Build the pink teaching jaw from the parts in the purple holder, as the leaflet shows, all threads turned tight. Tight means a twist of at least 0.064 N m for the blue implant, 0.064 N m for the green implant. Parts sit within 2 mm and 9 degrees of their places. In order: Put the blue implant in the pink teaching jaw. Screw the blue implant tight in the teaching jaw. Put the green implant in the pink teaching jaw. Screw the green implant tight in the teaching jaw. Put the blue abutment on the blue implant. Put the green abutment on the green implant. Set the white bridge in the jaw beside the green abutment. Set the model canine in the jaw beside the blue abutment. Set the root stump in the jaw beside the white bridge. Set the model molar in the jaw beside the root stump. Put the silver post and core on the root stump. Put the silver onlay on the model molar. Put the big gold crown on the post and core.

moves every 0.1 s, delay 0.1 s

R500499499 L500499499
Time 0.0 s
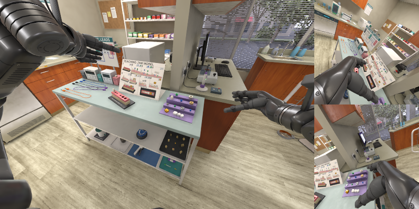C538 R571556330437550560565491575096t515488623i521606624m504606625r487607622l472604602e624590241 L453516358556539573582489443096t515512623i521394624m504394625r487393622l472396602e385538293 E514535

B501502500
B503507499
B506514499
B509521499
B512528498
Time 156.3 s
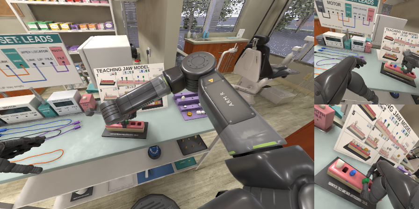C542 R462608338501600503505497600010t517528607i518562608m507545563r490543556l478542551e533532327 L408581285557571541558500419096t515512623i521394624m504394625r487393622l472396602e378548168 E479539

Ri500502500m500500506r500497504l500499503
R501493500t501502499m500500506r500498507l501497504
R501481501m500500506l501499505e503486497
R506467502500502501500t499495500i499506500m500499505r500500504
R515458504500505501500t498490502i498512500m500499504l500500503
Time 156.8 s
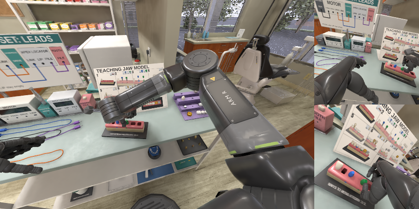C542 R462604338500600503505497600011t518529606i518564608m507544571r490541563l479539556e534530327 L408581285558571541558500419096t515512623i521394624m504394625r487393622l472396602e378548168 E479539

R528462507501509504500t497485504i497516504r500500502
R540472511501513508500t497484511i498518513r500500502l500500502
R548486512502516512500t499485515i499518517m500500501e549493501
R549495512502516513500t500482513i500514512l500500501
R548499511503516514500t503486507
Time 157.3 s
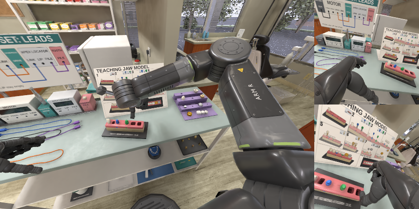C542 R478590342489599506524497597045t515507620i515591623m507543574r490540566l479539559e550522327 L408581285558571541558500419096t515512623i521394624m504394625r487393622l472396602e378548168 E479539

R547500511504515514500t502491502i500505501
R547501511506515514500t500497500
R547501511506515514500t499499500e549509490
R546501511507516513500e546511489
R546500511507516513500e546512486
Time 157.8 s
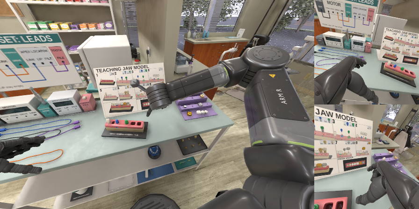C542 R499590348469593519548498588060t516496624i515598626m507543574r490540566l478539559e575526325 L408581285558571541558500419096t515512623i521394624m504394625r487393622l472396602e378548168 E479539

R548501511507517511500e544516485
R553501513506518508500e541515482
R555500514502519503500e536511481
R553500515497519498500e528505483
R549499515493519494500e517502488
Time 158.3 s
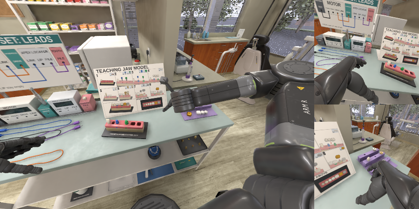C542 R523590355466586537572499570061t515495624i515598626m507543574r490540566l478539559e596533317 L408581285557571541558500419096t515512623i521394624m504394625r487393622l472396602e377548168 E479539

R544498514490517492500e512499491
R542499514488516492500e508498493
R541499514487516492500
R541499514486516493500
R542499514486516494500
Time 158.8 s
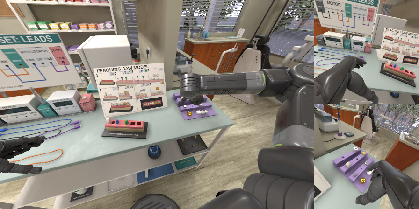C542 R545590361486595528588499547061t515495624i515598626m507543574r490540566l478539559e602533312 L408581285557571541558500419096t515512623i521394624m504394625r487393622l472396602e377548168 E479539

R542500515486515494500
R541502514486515495500
R537505513488514496500e500499500
R532508511490512497500
R527511509493510498500
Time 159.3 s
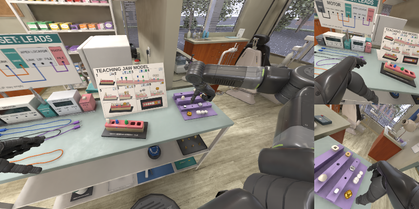C542 R565592367498600507597500523061t515495624i515598626m507543574r490540566l478539559e604534311 L408581285557571541558500419096t515512623i521394624m504394625r487393622l472396602e377548168 E479539

R523516508495508499500
R520521506497507499500
R516525505498506499500
R512527503499505499500
R508528503
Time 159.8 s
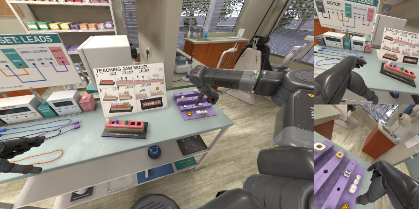C542 R575601369500600500599500511061t515495624i515598626m507543574r490540566l478539559e604537312 L408581285557571541558500419096t515512623i521394624m504394625r487393622l472396602e377548168 E479539

R505528502500501500500
R502526501e497505503
R500518500
R499509500
hold
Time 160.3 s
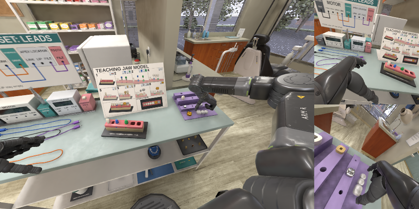C542 R577612370500600500600500509061t515495624i515598626m507543574r490540566l478539559e603540313 L408581285557571541558500419096t515512623i521394624m504394625r487393622l472396602e377548168 E479539

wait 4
R499499500
hold
hold
hold
R499506501
R499512501500501500500
R499516501
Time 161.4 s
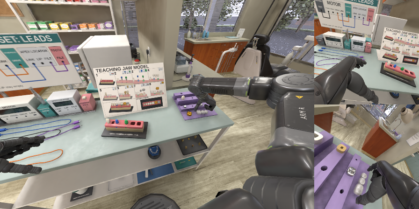C542 R576614370500600500600500509061t515495624i515598626m507543574r490540566l478539559e602540314 L408581285557571541558500419096t515512623i521394624m504394625r487393622l472396602e377548168 E479539

R500513501
R500509500
hold
hold
hold
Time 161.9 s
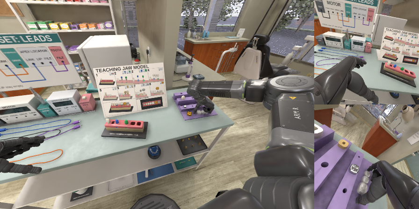C542 R576619370500600500600500508061t515495624i515598626m507543574r490540566l478539559e601543315 L408581285557571541558500419096t515512623i521394624m504394625r487393622l472396602e377548168 E479539

Rt499506500i500495500
Ri500490496
Ri500490495
Rt500504499i500497498
Rt500505501i500497502
Rt501511501i501492503m500500498r500500498l501500499
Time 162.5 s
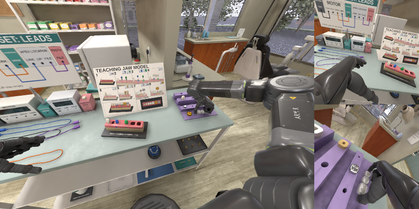C542 R576619370500600500600500508052t515501624i515590622m507543574r490540566l478539559e601543315 L408581285557571541558500419096t515512623i521394624m504394625r487393622l472396602e377548168 E479539

Rt501515501i502484501m500500497r500500497l501500497
Ri501484500m500500497
Rt500516500i501484497m500500497r500500497
Rm500500497r500500497l501500498
Rt500517500m500500497l501501498
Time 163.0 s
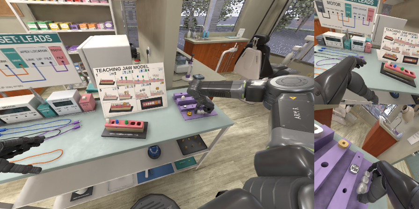C542 R576619370500600500600500508050t515502624i515588623m507543571r490540562l479539556e601543315 L408581285557571541558500419096t515512623i521394624m504394625r487393622l472396602e377548168 E479539

Rt501517500m500500497r500500497l500501498
Rm500500497l500500498
R500497500m500500497r500501497l500500498
R500487500
R500475501m500500497l500501498
R498462500500499500500m500501498r499501498
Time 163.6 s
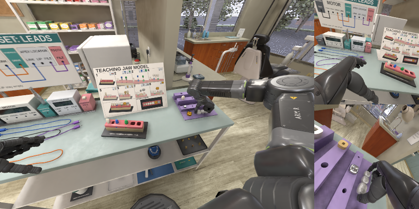C542 R576617370500600500600500509050t515502624i515588622m507543566r491541558l479540553e601542314 L408581285557571541558500419096t515512623i521394624m504394625r487393622l472396602e377548168 E479539

R495455499500496500500e505484493
R488450497501492500500e505481492
R482451495502488500500m500501499r500502499l500501499e505483492
R477462493504484501500e506489492
R475476492507482502500e508493491
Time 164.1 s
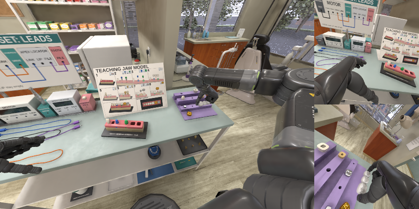C542 R572597369500600501598500518050t515502624i515588622m507544563r490542556l478541551e604535311 L408581285557571541558500419096t515512623i521394624m504394625r487393622l472396602e377548168 E479539

R474489492509481503500
R475496492510482504500
R476499492510482505500
R477499493510482506500
R477499493510482507500
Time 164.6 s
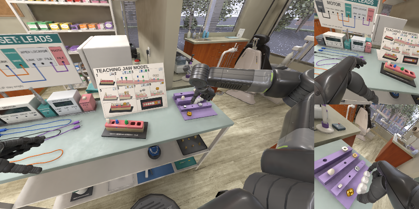C542 R560591366492599515589500546050t515502624i515588622m507545563r490543556l478542551e608535307 L408581285557571541558500419096t515512623i521394624m504394625r487393622l472396602e377548168 E479539

R477500493509483507500
R477501493509483508500
R477501493509482508500
R477501493508482509500
R477500493508482509500
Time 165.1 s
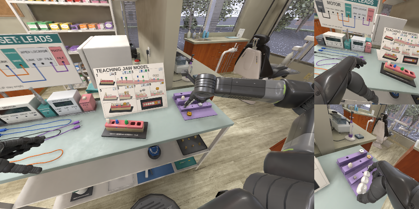C542 R548590363475594525571500570050t515502624i515588622m507545563r490543556l478542551e614539302 L408581285557571541558500419096t515512623i521394624m504394625r487393622l472396602e377548168 E479539

R478500494507483510500
R478500495507483510500
R478501495506483510500
R477501495505482510500
R477501495504482511500
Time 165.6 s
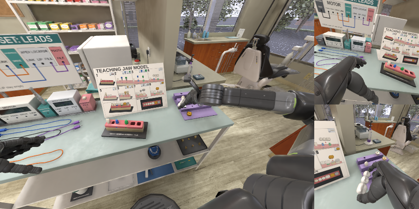C542 R536590360454585525548500588050t515502624i515588622m507545563r490543556l478542551e620545296 L408581285557571541558500419096t515512623i521394624m504394625r487393622l472396602e377548168 E479539

R477500495504482512500
R477500495503482511500t501516500i501485500
R476501496503482510500
R474501496501481508500
R472501496500480505500e494493509
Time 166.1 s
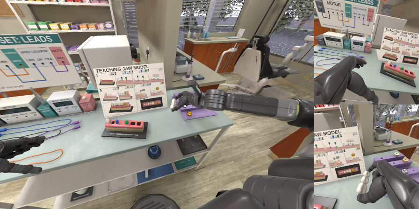C542 R524590356434574513519500598050t515502624i515588623m507545563r490543556l478542551e622548292 L408581285557571541558500419096t515512623i521394624m504394625r487393622l472396602e377548168 E479539

R471500496500479502500e490490514 Le500502499
R471500496500479500500e485487519
R471499496501479497500e484489521
R470497496501480495500e481486523
R471498495502481492500e478484524
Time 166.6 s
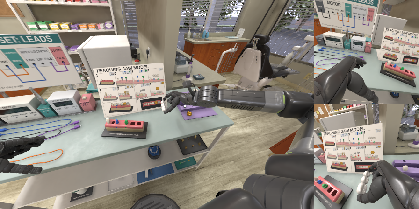C542 R510591353431572489485500599050t515502624i515588623m507545563r490543556l478542551e617544299 L408581285557571541558500419096t515512623i521394624m504394625r487393622l472396602e377549168 E479539

R472499495503482490500
R473498495504482489500
R473499495505482489500
R473498494506482490500
R474499494506483490500
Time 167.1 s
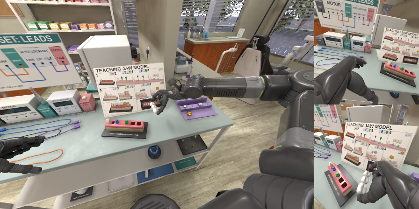C542 R498590350449582474455500589050t515502624i515588623m507545563r490543556l478542551e605536311 L408581285557571541558500419096t515512623i521394624m504394625r487393622l472396602e377549168 E479539

R474498494507483490500
R474499494507483491500
R473498493508482491500
R474499493508483492500e468489514
R473498493509483492500
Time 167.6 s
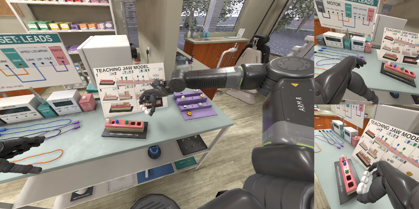C542 R486590346471592473431500573050t515502624i515588623m507545563r490543556l478542551e590531319 L408581285557571541558500419096t515512623i521394624m504394625r487393622l472396602e377549168 E479539

R474499493509483493500
R474499492510482493500
R475498493510482494500
R475499493510482495500
R475499492511483496500
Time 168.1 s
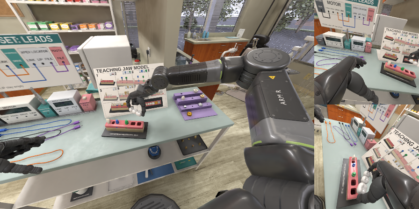C542 R473591343490598482413500549050t515502624i515588623m507545563r490543556l478542551e575527325 L408581285557571541558500419096t515512623i521394624m504394625r487393622l472396602e378549168 E479539

R475499492511483496500e471496505
R474498492510482497500e471496504
R475499492508482498500
R476501492506483499500
R481507494503486500500
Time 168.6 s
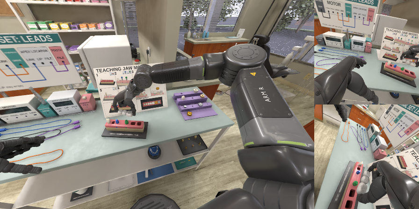C542 R461590340499600497402500521050t515502624i515588623m507545563r490543556l478542551e562526328 L408581285557571541558500419096t515512623i521394624m504394625r487393622l472396602e378549168 E479539

R486514496501489500500
R493520498500494501500
R498520499
R501513500
R501505500501500500500
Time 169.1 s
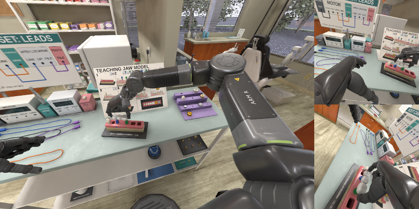C542 R455597338500600500400500506050t515502624i515588623m507545563r490543556l478542551e555533330 L408581285557571541558500419096t515512623i521394624m504394625r487393622l472396602e378549168 E479539

hold
hold
hold
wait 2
R503499500
hold
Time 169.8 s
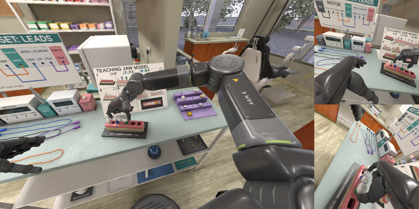C542 R455599338500600501400500506050t515502624i515588623m507545563r490543556l478542551e555534330 L408581285557571541558500419096t515512623i521394624m504394625r487393622l472396602e378549168 E479539

hold
hold
R501500501499500498500
R502501502499501497500
R502503502
R502505501
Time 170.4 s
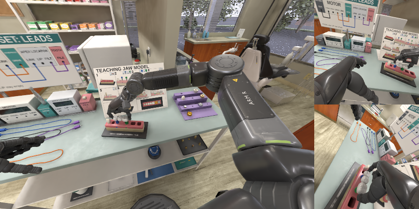C542 R455599338502600500400502506050t515502624i515588623m507545563r490543556l478542551e554534330 L408581285557571541558500419096t515512623i521394624m504394625r487393622l472396602e378549168 E479539

R501507501e497500500
R501507500
R501506500
R501505500
R501503500
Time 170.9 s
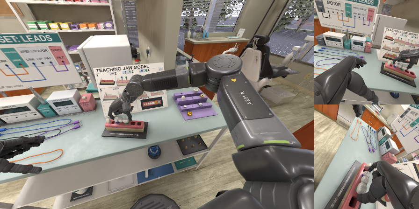C542 R455602338502600500400502507050t515502624i515588623m507545563r490543556l478542551e554534330 L408581285557571541558500419096t515512623i521394624m504394625r487393622l472396602e378549168 E479539

hold
hold
Rt500508500i501492500
Rt501500500i500500501
Rt500499500i500501502
Rt500499500i500502502
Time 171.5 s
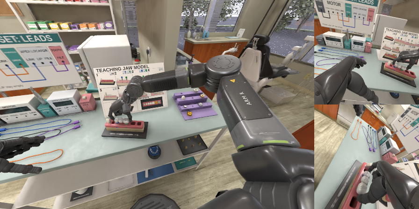C542 R455603338502600500400502507052t515501624i515589623m507545563r490543556l478542551e554534330 L408581285557571541558500419096t515512623i521394624m504394625r487393622l472396602e378549168 E479539

Rt500498501i500501502
Rt500498500i500502501
Rt500496500i500505500m500499504r500498504l500499503
Rt500498500m500499506r500499503
Rt500499500i500503500r500498507l501498506
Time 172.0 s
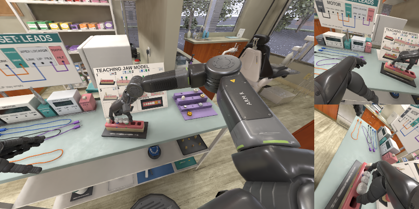C542 R455603338502600500400502506058t515497624i515594625m507544565r490542557l478541552e554534330 L408581285557571541558500419096t515512623i521394624m504394625r487393622l472396602e378549168 E479539

Rm500500506r500499504l500499503
R501494500t500501500m500500506r500500504
R501484500r500500502l500500502
R501476500r500500502
R501475500r500500502
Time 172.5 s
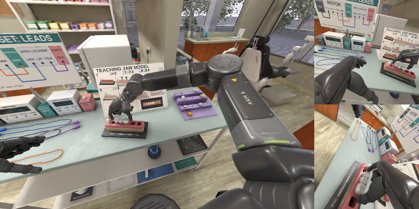C542 R455599338502600500400502507058t515497624i515596625m507544573r490541563l478540557e554533330 L408581285557571541558500419096t515512623i521394624m504394625r487393622l472396602e378549168 E479539

R501480500r500500502l500500502
Rr500499501
Rr500499501
R501499500l501499501
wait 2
Rt500499500i500502500
Rt500496500i500505500
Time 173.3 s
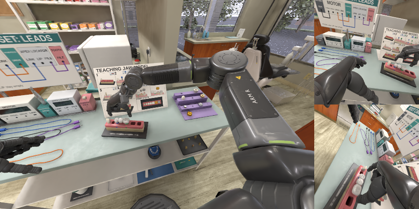C542 R455593338502600500400502507058t515497624i515596625m507544574r490540566l479539560e555531329 L408581285557571541558500419096t515512623i521394624m504394625r487393622l472396602e378549168 E479539

Rt500493499i500507499
Rt500492499i500507499
hold
Rt500497499
hold
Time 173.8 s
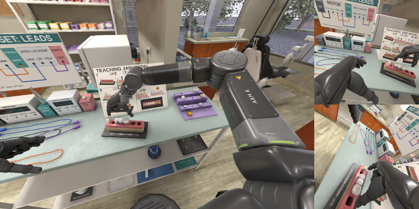C542 R455593338502600500400502507071t515488623i515605624m507544574r490540566l479539560e555531329 L408581285557571541558500419096t515512623i521394624m504394625r487393622l472396602e378549168 E479539

hold
hold
hold
R508492502500502500500t500510502i500489502
R517486505498505500500t500515502i500484502e514488496
R530486510495510501500t500516501i500483501e529491495
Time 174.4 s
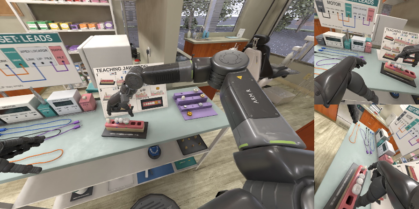C542 R457592339502600500400503508065t515492624i515600625m507544574r490540566l479539560e556530329 L408581285558571541558500419096t515512623i521394624m504394625r487393622l472396602e378549168 E479539

R541494513491514502500t500512500i500487500e539500495
R546499515487515503500t500510500i500488500e544509495
R545500515485515503500t500512500i500487500
R543500515485514504500t500513500i500488500
R543500515486515505500t500511500i500495500
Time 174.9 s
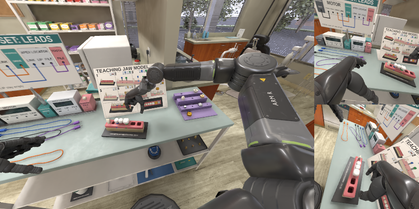C542 R475590345496598482405502530033t515513625i515577625m507544574r490540566l479539560e573531327 L408581285557571541558500419096t515512623i521394624m504394625r487393622l472396602e377549168 E479539

R544500514486515506500t500508500i500496500
R545500514486515507500t500501499i500495499l500500499
R544501514487514507500t500499500i500498500l500501500e538515482
R544501516488514507500t500501500i500499500e535512481
R547501518490516507500t501508499i501495499m500500499r500500499l500500499e535511478
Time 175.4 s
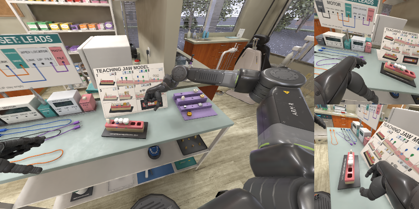C542 R495590351479591463415501552023t515520624i515571625m507544574r490540566l479539559e593539320 L408581285557571541558500419096t515512623i521394624m504394625r487393622l472396602e377549168 E479539

R551501520493518505500t500501500i500499500m500500501r500500501l500499500e536510474
R551500521498519501500t500505499i500494499m500500499r500500499l500500499e533506473
R549499522504518496500t499498501i499503501m500500501r500500501l500500501e527500475
R542498522508516492500
R537498523509515489500
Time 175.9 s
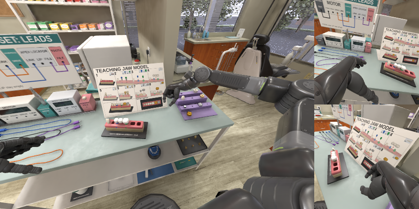C542 R518590361466588468434501575017t515524624i515568625m507544574r490540566l478539559e608543308 L408581285557571541558500419096t515512623i521394624m504394625r487393622l472396602e377549168 E479539

R532498525509514488500t500499500
R530498528509514487500
R528499531509515486500
R526500533508515486500
R523499535507514485500e489487509
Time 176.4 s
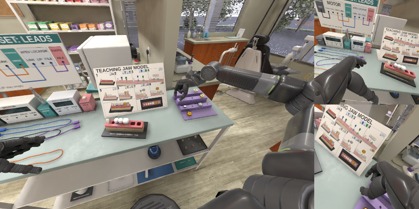C542 R534590375479597489454501589020t515523625i515571625m507544574r490540566l478539560e612541304 L408581285557571541558500419096t515512623i521394624m504394625r487393622l472396602e377549168 E479539

R521500536506513485500
R520500536505513487500
R519504533504512490500
R515512526502509494500
R511519518501506497500
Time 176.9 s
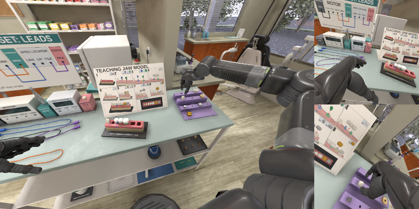C542 R545591392498600499474500597020t515523625i515571625m507544574r490540566l478539560e606536309 L408581285557571541558500419096t515512623i521394624m504394625r487393622l472396602e377549168 E479539

R506522510501504499500
R502521504
R500513501
hold
hold
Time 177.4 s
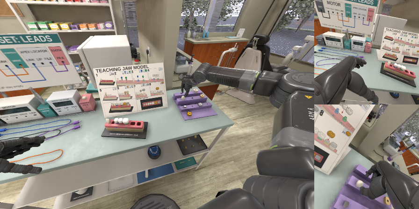C542 R548600395500600500479500598020t515523625i515571625m507544574r490540566l478539560e604539312 L408581285557571541558500419096t515512623i521394624m504394625r487393622l472396602e377549168 E479539

hold
hold
R500500500
R499500500
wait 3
R500505499
R501511499
R501516499e499502501
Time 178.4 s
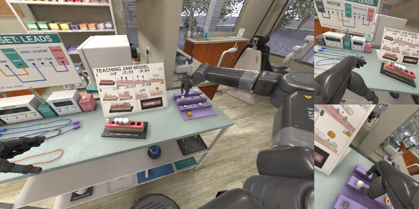C542 R547600395500600500479500598020t515523625i515571625m507544574r490540566l478539560e604539312 L408581285557571541558500419096t515512623i521394624m504394625r487393622l472396602e377549168 E479539

R501516499
R500515500
R500514500
R500509500
hold
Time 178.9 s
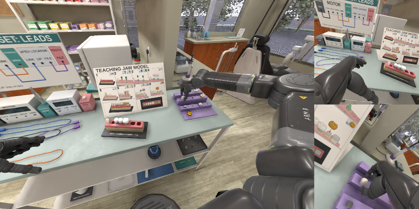C542 R548608395500600500479500598020t515523625i515571625m507544574r490540566l478539560e603540313 L408581285557571541558500419096t515512623i521394624m504394625r487393622l472396602e377549168 E479539

hold
hold
Rt500506500i500494500
hold
Ri500494500
Rt500505500i500494500
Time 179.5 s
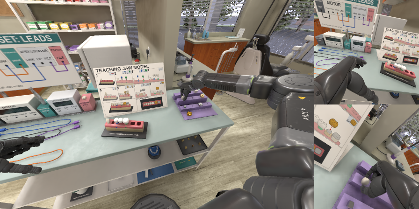C542 R547609395500600500479500598013t515528625i515566626m507544574r490540566l478539560e603541313 L408581285557571541558500419096t515512623i521394624m504394625r487393622l472396602e377549168 E479539

Rt500505500i500497500
Rt500506498i501493498m500500499r500500499l501500499
Rt501512496i502488496m500500497r500500497l501500497
Rt502514495i503484494
Rt502516495m500500497r500500497
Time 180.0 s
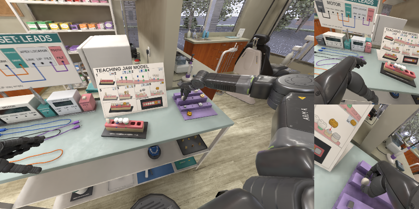C542 R548609395500600500479500598010t515529624i515563625m507544573r490540565l479539558e603541313 L408581285557571541558500419096t515512623i521394624m504394625r487393622l472396602e377549168 E479539

Ri503485495m500500497r500500497l501500497
Rt501517495i502485495m500500497
Rm500500497r500500497
Rm500500497r500500497l500500498
R500497500
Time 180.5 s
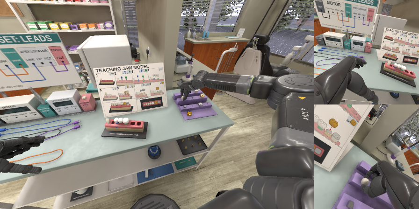C542 R548609395500600500479500598010t515529624i515562625m507544568r491540561l480539555e603541313 L408581285557571541558500419096t515512623i521394624m504394625r487393622l472396602e377549168 E479539

R500487500t502517495m500500497r500501497l500500498
R500475500
R499461499m500500497l500501499
R496454498r499501499l500501499e501485496
R488451492499501501500e499483497
